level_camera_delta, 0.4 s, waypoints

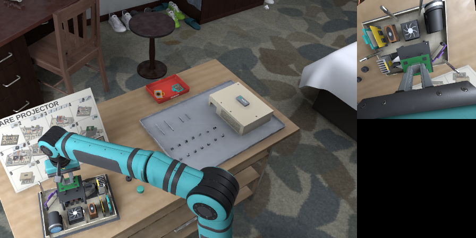R -354 1092 720, 0 100 0, -93 0 -37, 19. Camera 1216, 4 72 70, 100 -6 0

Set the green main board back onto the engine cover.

R502501500500500500490
